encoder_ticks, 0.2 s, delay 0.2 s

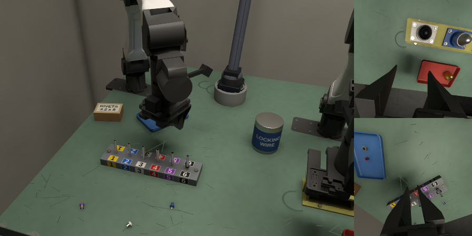R joints 40 19 90 71 90 55, 293 -59 86, 0 0 -100, 27 96 0, 21. L joints 0 27 72 83 89 3, 397 295 120, -4 -1 -100, -5 100 -1, 75. Camera 899 188 577, -75 -31 -59, -38 92 0
2500,2269,3068,2856,3072,2679,21,2050,2352,2869,2994,3063,2080,75

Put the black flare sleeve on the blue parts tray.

2492,2469,2753,2970,3072,2771,21,2050,2352,2869,2994,3063,2080,75
